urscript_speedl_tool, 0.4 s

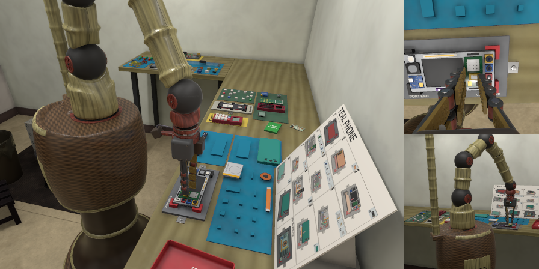R -34 525 599, 1 100 2, -24 2 -97, 20. Camera 577, 1 51 86, 100 -2 0

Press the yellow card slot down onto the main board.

speedl(in_tool([0.000, -0.001, 0.018, 0.08, 0.01, 0.00]), a=5)
rq_move(254)
